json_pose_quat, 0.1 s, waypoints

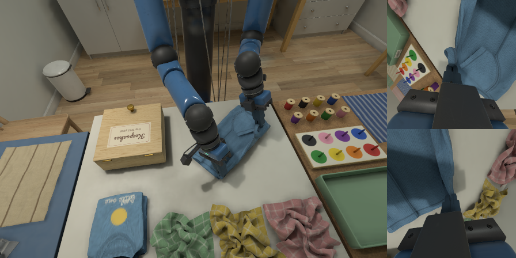R 616 -24 36, 35 29 -89, 69 56 45, 3. L 463 148 78, 34 30 -89, -69 -57 -45, 3. Base. Camera 841 -125 609, -58 4 -81, 12 99 -4
{"right": {"position": [0.616, -0.024, 0.036], "rotation": [0.100, 0.416, 0.879, 0.211], "gripper": 0.003}, "left": {"position": [0.463, 0.148, 0.078], "rotation": [0.213, -0.880, 0.413, -0.096], "gripper": 0.003}, "base": [0.000, 0.000, 0.000]}

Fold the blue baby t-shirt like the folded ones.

{"right": {"position": [0.613, -0.026, 0.035], "rotation": [0.107, 0.414, 0.875, 0.226], "gripper": 0.000}, "left": {"position": [0.452, 0.139, 0.075], "rotation": [0.228, -0.876, 0.411, -0.103], "gripper": 0.000}, "base": [0.000, 0.001, 0.000]}
